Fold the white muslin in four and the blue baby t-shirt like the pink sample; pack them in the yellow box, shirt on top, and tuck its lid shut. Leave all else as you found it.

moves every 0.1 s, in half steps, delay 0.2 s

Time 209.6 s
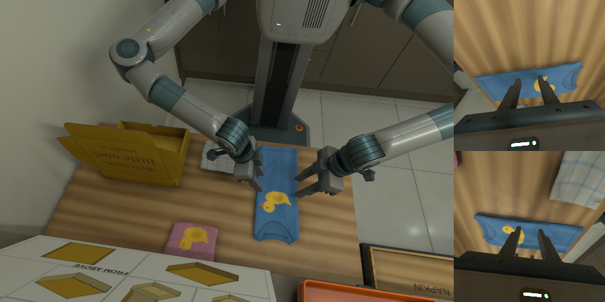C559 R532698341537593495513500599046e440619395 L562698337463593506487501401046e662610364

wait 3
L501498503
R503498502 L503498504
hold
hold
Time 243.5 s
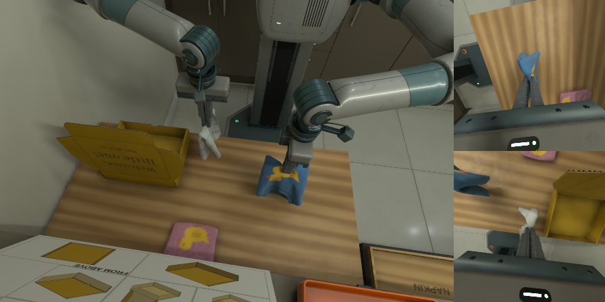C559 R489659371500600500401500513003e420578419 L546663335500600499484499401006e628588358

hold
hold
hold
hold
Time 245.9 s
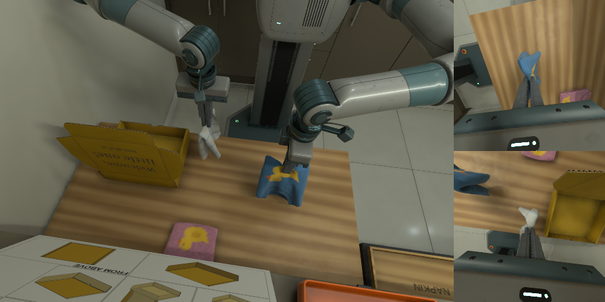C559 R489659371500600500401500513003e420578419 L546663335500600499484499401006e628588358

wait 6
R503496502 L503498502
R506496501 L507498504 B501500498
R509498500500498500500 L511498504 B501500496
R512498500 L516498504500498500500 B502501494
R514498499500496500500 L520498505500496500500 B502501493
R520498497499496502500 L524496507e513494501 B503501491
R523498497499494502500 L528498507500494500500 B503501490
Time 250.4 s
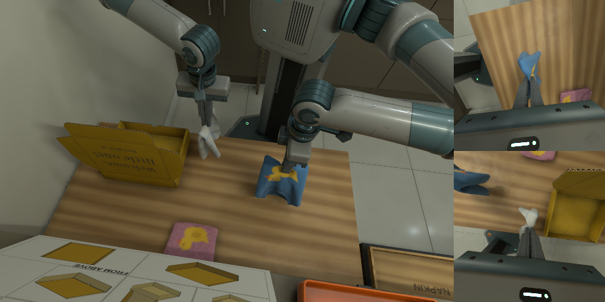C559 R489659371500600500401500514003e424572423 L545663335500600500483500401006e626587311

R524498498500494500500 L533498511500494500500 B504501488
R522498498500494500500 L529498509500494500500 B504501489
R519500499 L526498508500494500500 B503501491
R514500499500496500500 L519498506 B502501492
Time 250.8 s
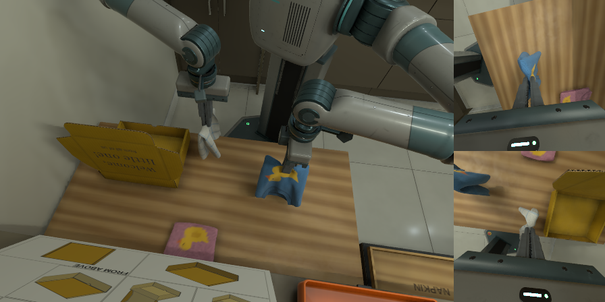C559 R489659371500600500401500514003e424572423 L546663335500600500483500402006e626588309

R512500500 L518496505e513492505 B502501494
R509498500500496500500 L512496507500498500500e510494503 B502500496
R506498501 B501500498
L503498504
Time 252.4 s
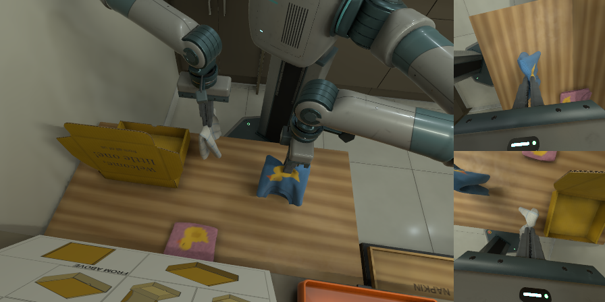C559 R489659371500600500401500513003e425573423 L546663335500600500483500401006e626587308

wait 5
R487500502
R472502500
R457504499
R447504496
R438504495
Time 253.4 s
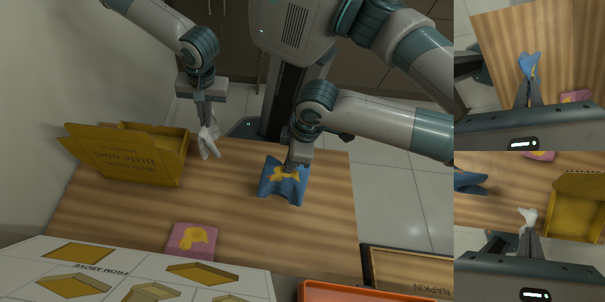C559 R486659371500600500401500513003e423573424 L546663335500600500483500401006e626587308

R434506495
R434506495
R434508495
R437508497
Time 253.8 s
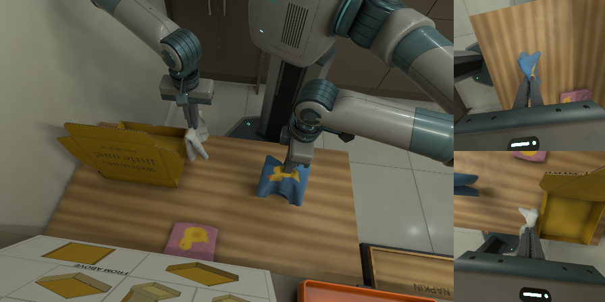C559 R476660369500600500401500513003e419576430 L546663335500600500483500401006e626587308

R442512497
R448516498498500499500
R453524499e484518521
R457532499
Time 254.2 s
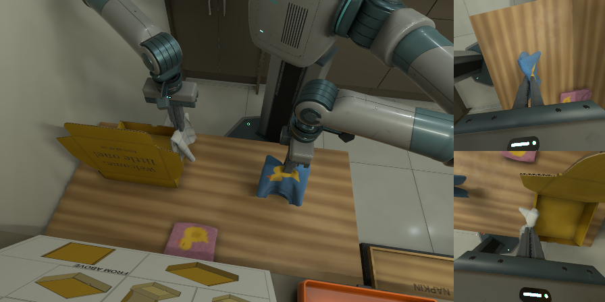C559 R466663368500600500401500513003e415579435 L546663335500600500483500401006e626587308

R459542500499500497500
R462550502
R462554502499500497500
R464552503499500497500
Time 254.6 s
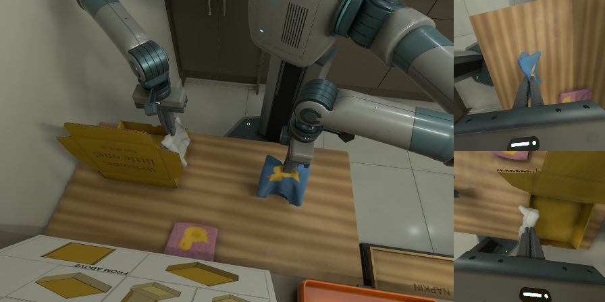C559 R459669368502600500401501513003e413583438 L546663335500600500483500401006e626587308

R463550504
R462544506497500496500
R462540506498500495500
R459534507497500494500
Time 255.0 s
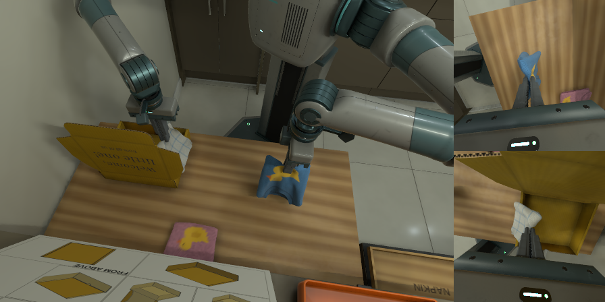C559 R454677368503600500401503513003e411588439 L546663335500600500483500401006e626587308

R461532508498500492500
R461530508
R461530508499500493500
R461530508499500493500
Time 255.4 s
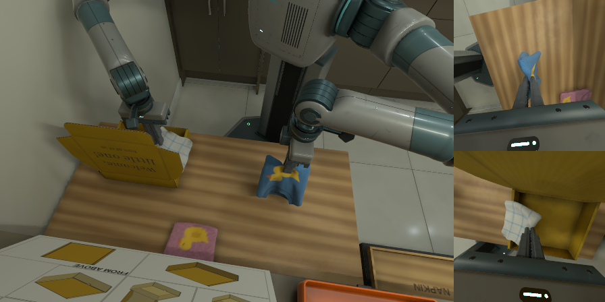C559 R447683369507600499401508513003e408594445 L546663335500600500483500401006e626587308

R459528507499500493500e492522518
R461528508497500494500e493520517
R462530506497500494500
R462530506498500492500
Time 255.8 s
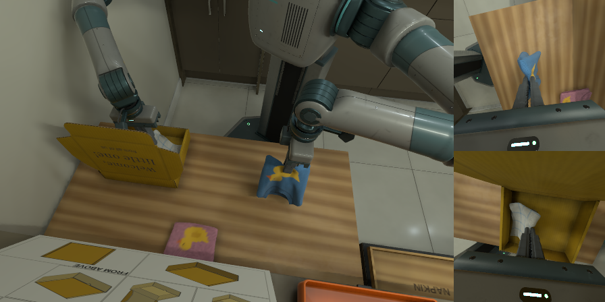C559 R440688370512599499402512513003e406598448 L546663335500600500483500401006e626587308

R462530506498500492500
R462532506498500492500
R464532507498500492500
R461532508498502492500
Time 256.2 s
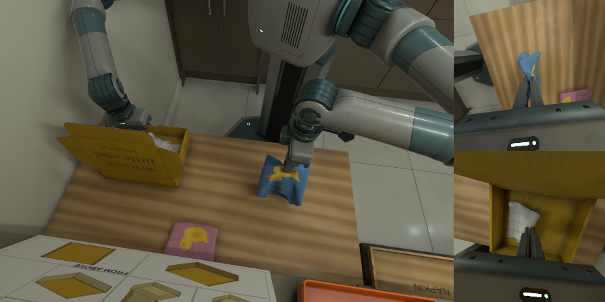C559 R434694371516599498402516513003e405602452 L546663335500600500483500401006e626587308

R464530507500500491500
R467528506500500491500
R469526506499500493500
R472522505497500494500
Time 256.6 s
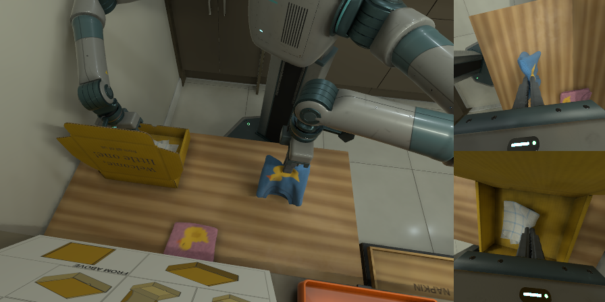C559 R428699371521598498403521513003e405607454 L546663335500600500483500401006e626587308

R474520506498500495500
R476518505498500495500e502528505
R480516503e503542506
R492512498497498496500e508578511
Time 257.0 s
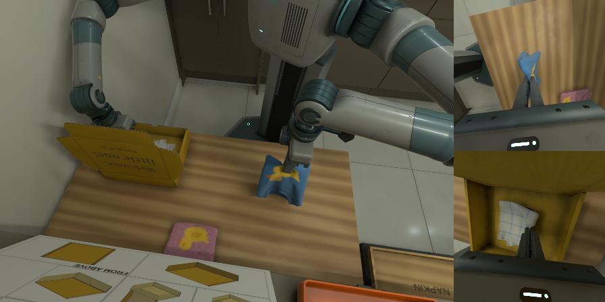C559 R423703372525597497404525512003e405610455 L546663335500600500483500401006e626587308

R494510499e516616516
R490508506499502497500e520624521
R485506510e517590514
hold
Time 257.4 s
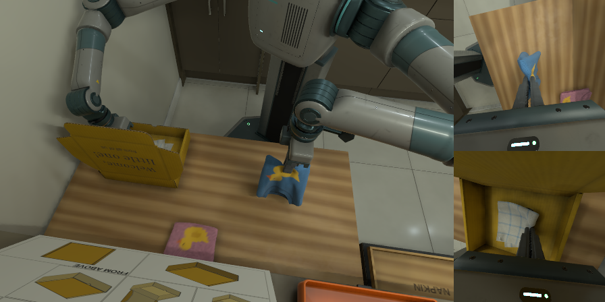C559 R422705371527596496404527511003e406625458 L546663335500600500483500401006e626587308

hold
R501498503
hold
hold
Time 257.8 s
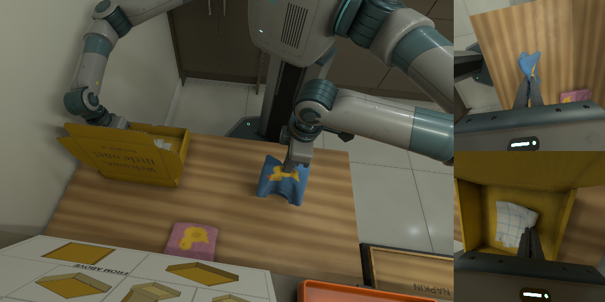C559 R420705372527596496405528513003e407631460 L546663335500600500483500401006e626587308

hold
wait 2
R502496501500500500511
hold
R499494502
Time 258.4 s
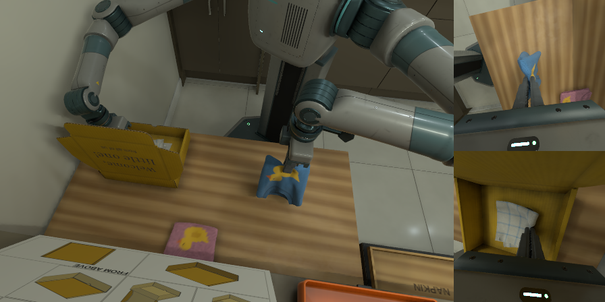C559 R420705373527596496405528513003e407631460 L546663335500600500483500401006e626587308

R499492502500500500503
R496486503
R495478502500500500503
R492470502e500496496
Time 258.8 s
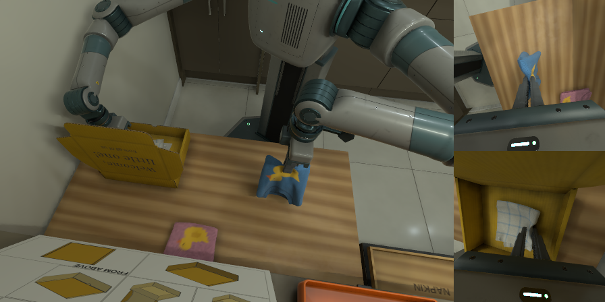C559 R420705372527596496405528513017e407630460 L546663335500600500483500401006e626587308

R491464504e500498496
R491460504
R491458504500500500504
R493452505503510502500
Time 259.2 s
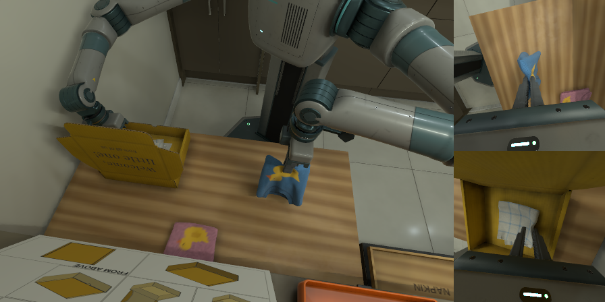C559 R419701373527596496405528513020e407629460 L546663335500600500483500401006e626587308

R492448509506520506500
R496442516508528507500
R497438521509532508504
R500438528509532508500
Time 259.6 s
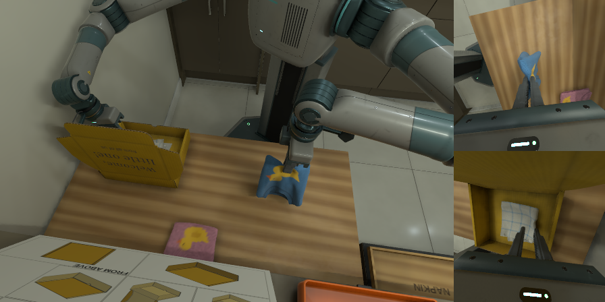C559 R417694373526596496405526517024e406626461 L546663335500600500483500401006e626587308

R501442531508530507500
R500458525506522506500
hold
hold
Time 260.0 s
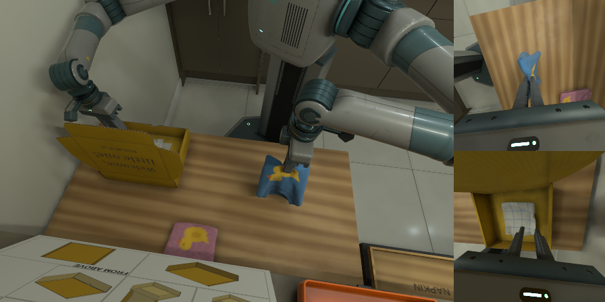C559 R417683378520598497409520537028e403620466 L546663335500600500483500401006e626587308

hold
hold
hold
hold
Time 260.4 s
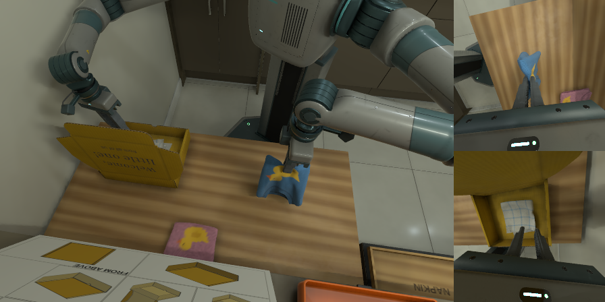C559 R417681379520598497411519541028e403620466 L546663335500600500483500401006e626587308

hold
R501496503
hold
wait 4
R502488513503510502503 L495494504500508500500
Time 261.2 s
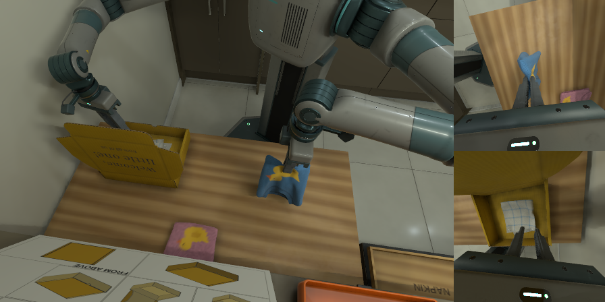C559 R417681379520598497411519540028e403620466 L546663335500600500483500401006e626587308

R502478524504522505500 L488488509499514502500
R503474539506532506500 L479482513499520502500
R505476549506538506500 L474478518499522502500
R509482558504542505500 L469474519501522503500
R511484566504542505500 L465472522501522503500
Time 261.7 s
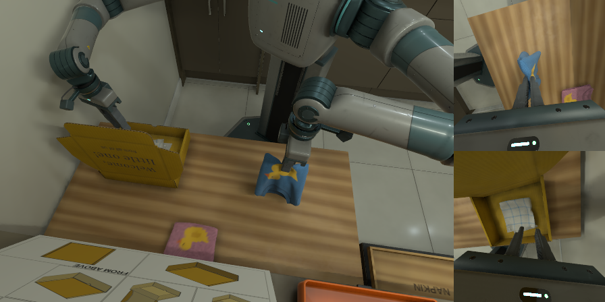C559 R417679381517598497414516549031e403618468 L545661336499600500477499403006e624586307

R512486576504542505503 L459468523501522503500
R515486584506542506504 L456468526499522502500
R513488590506542506500 L451468525499522502500
R516488594504542505500 L449470529501522503495e436476499
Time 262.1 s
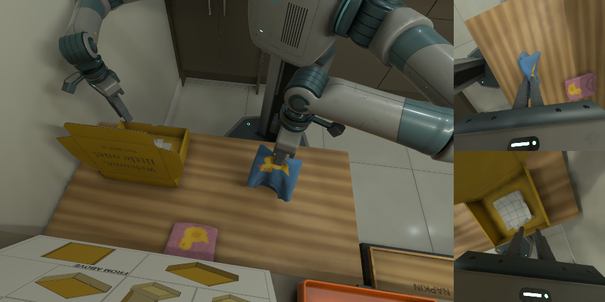C559 R418676393513599496430512570035e401616482 L538657340498600500464499407006e616583306

R517490597504542505500 L448474528501522503500
R518490598504542505500 L445478529501524503500
R518490598505542503500 L442482529498528503500
R517490597505544503503 L435484530498532503500
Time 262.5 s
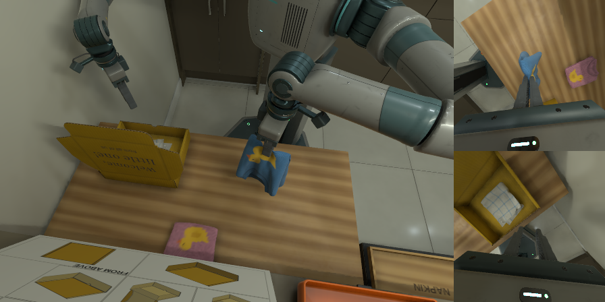C559 R420675406509600496446508584035e401615493 L530653343497600500454499411004e609580306

R515492591507544504500 L428486535497536505500
R515492587506542506500 L418486539499538506500
R514494577506542506500 L409486543498538508500e404490512
R512494569504542505500 L402486544498538508500e396490517
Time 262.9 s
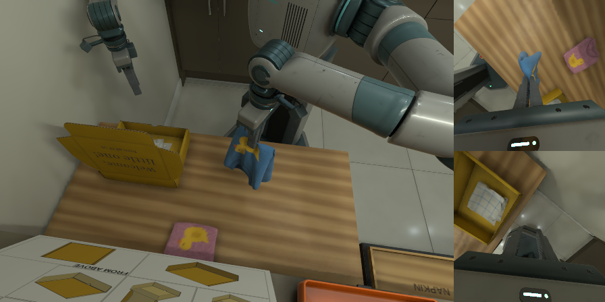C559 R423673424505600497471505596038e403612510 L518650349495600500437497422004e593578306

R511494559504542505500 L398486546496540507500e394490521
R508494546505540503503 L395488544496540507500e392496524
R508496530505528503500 L395490544498538508500e395504528
R506496515503516502500 L394490541498538508500e400504531
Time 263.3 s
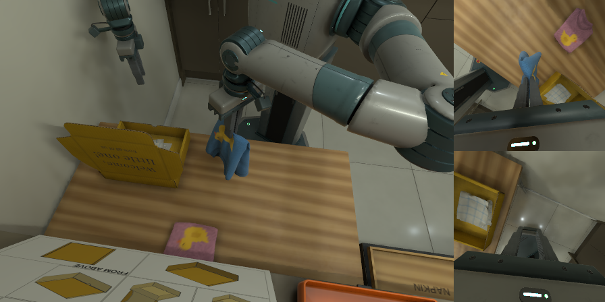C559 R425672435501600498494502600038e405610519 L502648356492600500422494438004e575576309

L396492538498538508500e406506532
L398492534498540508500
L403494530498538508500
L410496525496538507500
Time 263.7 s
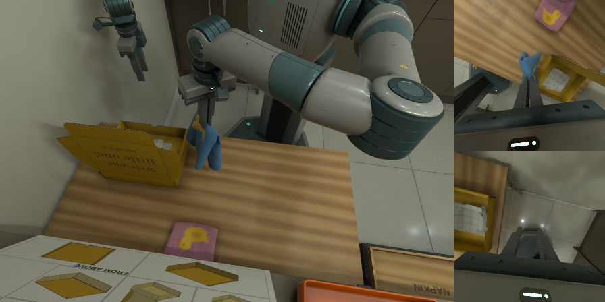C559 R425672437500600500504500600041e405610520 L484647363489599501411491456004e560577314

L417498517496530507500
L421498513496524507500
L421500510498518508500
L421500510498516508500
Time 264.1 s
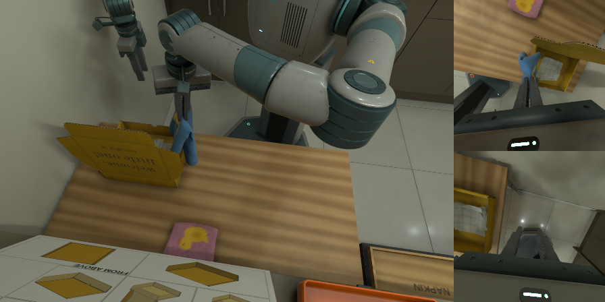C559 R425672437500600500504500600041e405610520 L469646367487599502404487475004e548579320

L421502510499514506500
L421504510497514505500
L422506509496514507500
L422506509496516507500
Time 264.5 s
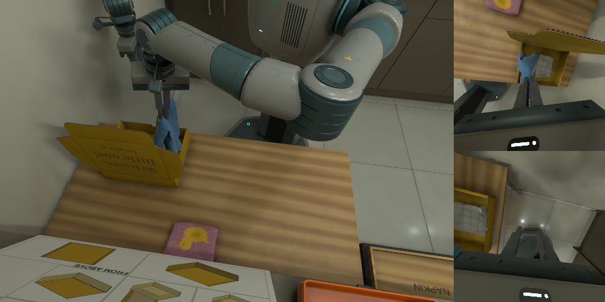C559 R425672437500600500504500600041e405610519 L456647368484599502403484484004e539581325

L426506509496516507500
L429506508498516508500
L432508507498514508500
L437508506498514508500
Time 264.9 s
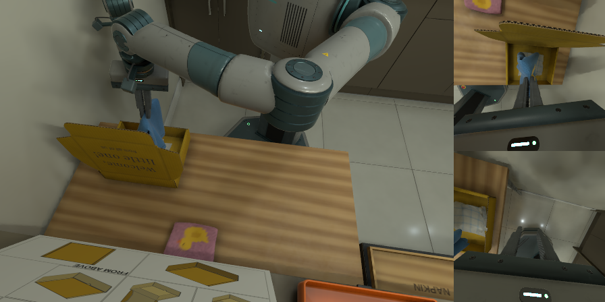C559 R425672437500600500504500600041e405610519 L442648370481598502402482493004e531583331

L441508506496514507500
L446506506496514507500
L453504506496514507500
L459504504497516505500
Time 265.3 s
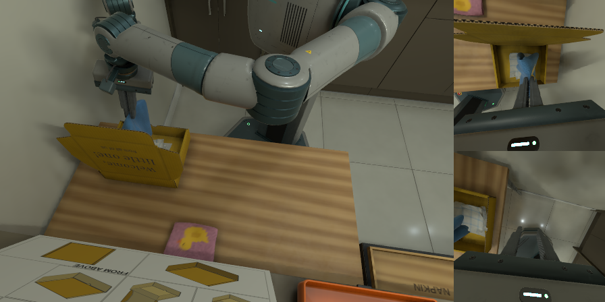C559 R425672437500600500504500600041e405610519 L432650371478598503402478501004e524586337

L469502503497516505500
L476502502499514506500
L486500501499510506500
hold
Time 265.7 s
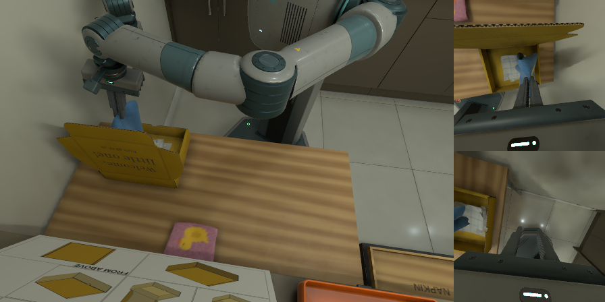C559 R425672437500600500504500600041e405610519 L424651371476597503403476509004e521587340

hold
hold
hold
hold
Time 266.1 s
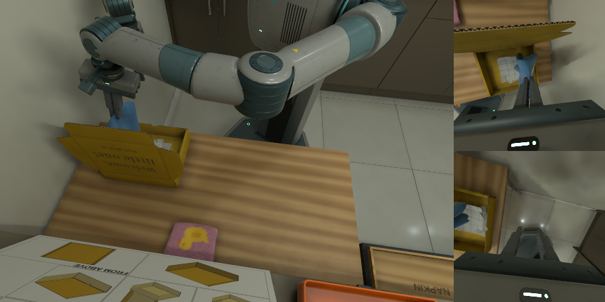C559 R425672437500600500504500600041e405610519 L423651371474597504404474513004e521588340

hold
R504498500
hold
hold
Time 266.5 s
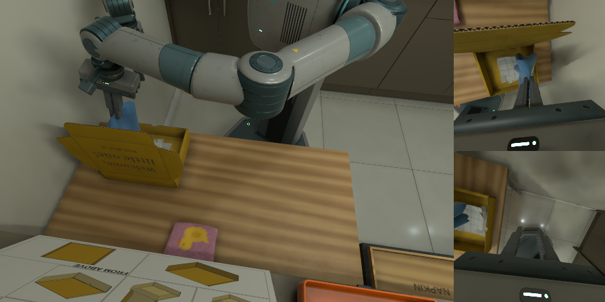C559 R425672437500600500504500600041e405610519 L423651372474597504404474513004e521588340

L506502501501500507500
L509508500500500516500
L513516501502500524500
L516520500503502527500
R503498499 L517522503504502525500
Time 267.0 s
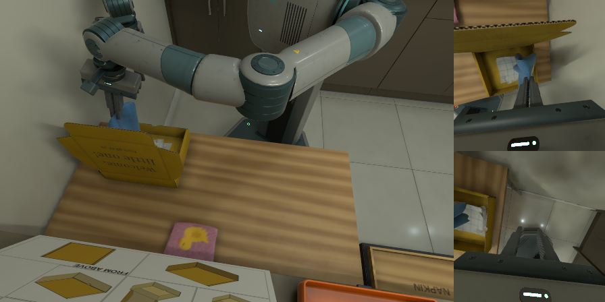C559 R425672437500600500504500600041e405610519 L423652372470595503406469512004e524589336

L517524503504502525500
L516526504504500525500
L517528503506500526500e545538461
L517528503505500528500
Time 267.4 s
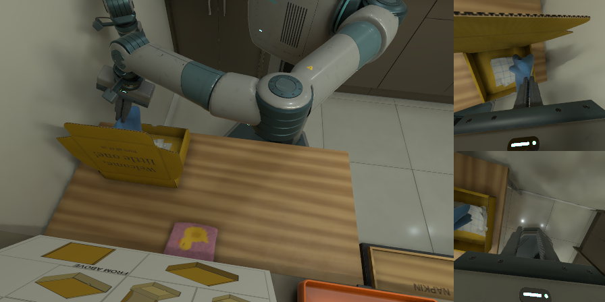C559 R425672437500600500504500600041e405610519 L425656372456590505411456512004e532594328

L518526501503500527500
L519524504503502527500
L517522503503502527500
L514520503503500527500
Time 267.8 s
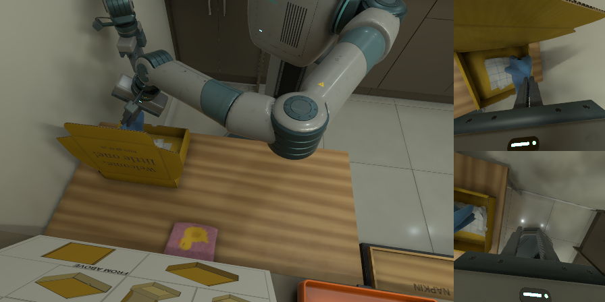C559 R425672437500600500504500600041e405610519 L428661372443582507419443511004e540601322

L511514504504500525500
L510508503504500518500
L506502501
hold
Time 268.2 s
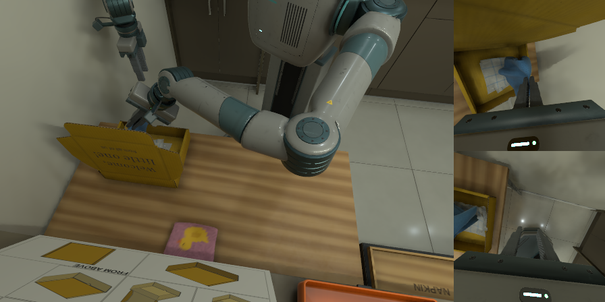C559 R425672437500600500504500600041e405610519 L430664372432573509428432510004e546609319

hold
hold
L503498499499500502500
hold
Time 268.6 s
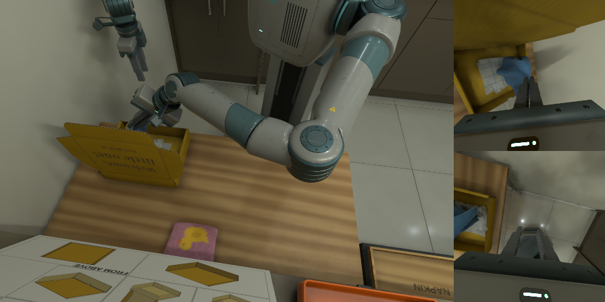C559 R425672437500600500504500600041e405610519 L430665372430571509429430509004e547610318

hold
hold
hold
hold
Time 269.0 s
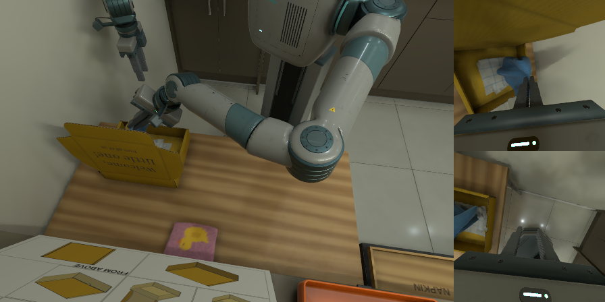C559 R425672437500600500504500600041e405610519 L430665372430571509430429510004e547611318

hold
hold
hold
hold
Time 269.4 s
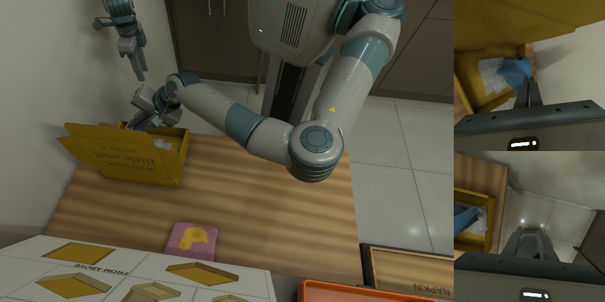C559 R425672437500600500504500600041e405610519 L430665372430571509430429510004e547611318

hold
hold
L494498503
L484498505
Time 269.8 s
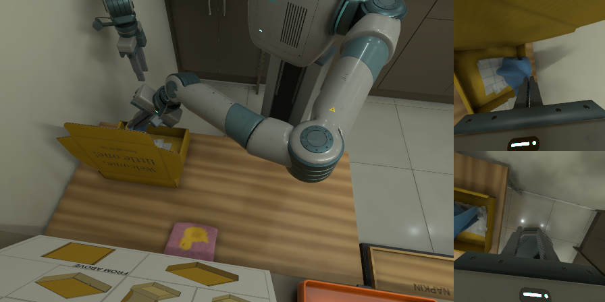C559 R425672437500600500504500600041e405610519 L430665372430571509430429510004e547611318

L472498505
L463498504
L459498504
L456498505
